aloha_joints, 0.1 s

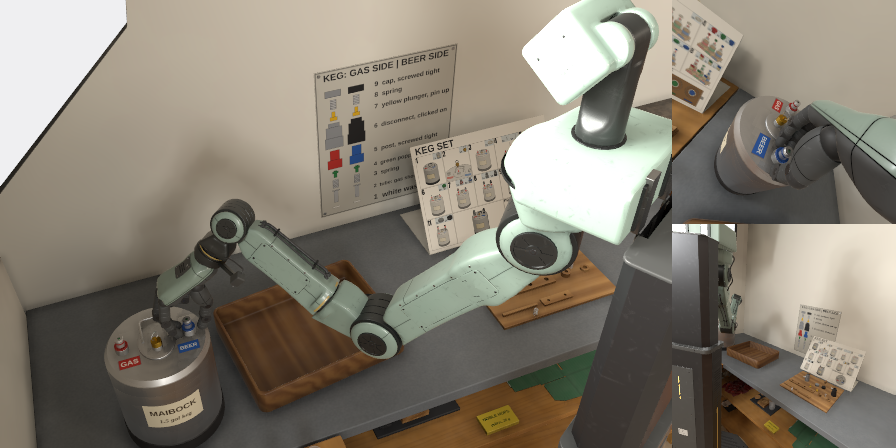R joints -16 32 93 21 -94 -30, 665 264 1024, 0 -1 -100, 59 81 -1, 30, tips 20 31 149, 31 80 150, 8 81 150, -13 49 80. Torso joints 699. Base. Camera -234 819 2115, 51 -58 -64, -76 -64 -3
[-0.287, 0.566, 1.617, 0.364, -1.647, -0.528, 0.26, 0.020, 0.031, 0.149, 0.031, 0.080, 0.150, 0.008, 0.081, 0.150, -0.013, 0.049, 0.080, 0.699, 0.000, 0.000, 0.000]

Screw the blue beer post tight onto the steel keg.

[-0.241, 0.650, 1.458, 0.561, -1.729, -0.862, 0.27, 0.020, 0.031, 0.149, 0.031, 0.080, 0.150, 0.008, 0.080, 0.150, -0.013, 0.049, 0.079, 0.699, 0.000, 0.000, 0.000]
